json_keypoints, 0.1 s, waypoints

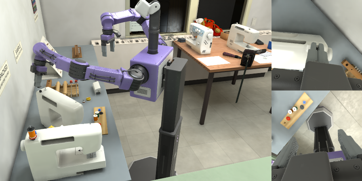R 359 1 446, 0 0 -100, 0 -100 0, 94. L 644 378 318, 10 30 -95, 95 -32 0, 5. Base. Camera -374 1258 973, 34 -80 -49, -92 -40 2
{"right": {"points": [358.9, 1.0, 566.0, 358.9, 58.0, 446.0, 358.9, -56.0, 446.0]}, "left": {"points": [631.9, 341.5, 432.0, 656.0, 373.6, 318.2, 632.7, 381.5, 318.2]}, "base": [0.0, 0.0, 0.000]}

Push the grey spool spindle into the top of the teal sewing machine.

{"right": {"points": [358.7, 1.3, 566.0, 358.7, 58.3, 446.0, 358.7, -55.7, 446.0]}, "left": {"points": [632.7, 340.0, 429.6, 653.9, 373.5, 315.9, 634.9, 379.9, 316.0]}, "base": [0.2, 0.0, 0.000]}
